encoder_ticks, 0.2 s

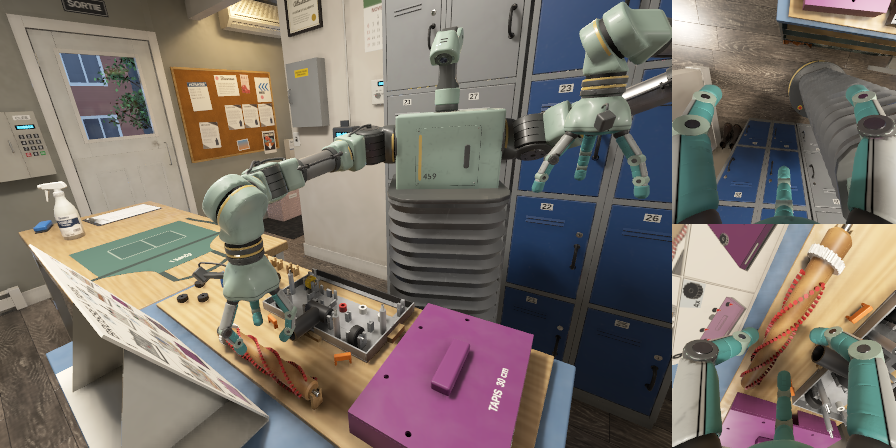R joints 80 40 -72 66 -143 120 9, 604 -340 86, 0 0 -100, -91 42 0, 66, tips 0 -41 147, 35 21 146, -36 21 147. L joints 127 52 -97 127 -97 116 -41, 343 225 287, 0 0 -100, 21 -98 0, 142, tips 0 82 147, 71 -41 147, -71 -41 147. Torso joints 368. Base. Camera 1006 -72 445, -91 -25 -34, -24 97 -7
2953,2501,1229,2805,425,3409,2149,66,0,-41,147,35,21,146,-36,21,147,3492,2636,947,3494,942,3362,1581,142,0,82,147,71,-41,147,-71,-41,147,368,0,0,2048

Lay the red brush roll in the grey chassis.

2940,2500,1234,2803,424,3396,2154,66,0,-41,147,36,21,146,-36,21,146,3492,2636,947,3494,942,3362,1581,142,0,82,147,71,-41,147,-71,-41,147,368,0,0,2048
